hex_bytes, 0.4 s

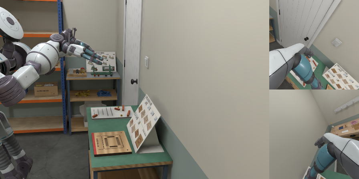R -209 294 1531, 84 43 32, 37 -2 -93, 119, tips 21 -14 152, 30 130 154, 6 130 155. L -357 391 2169, 53 56 -64, -56 -33 -76, 119, tips 21 13 152, 33 -128 154, 9 -130 154. Base. Camera 1729, 1 30 95, 100 -3 0

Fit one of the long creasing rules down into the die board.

80080080080080080000080080080080080080080080080088673488E7BD78085934380374E8187FC8AF8037FF8B77FF800800800
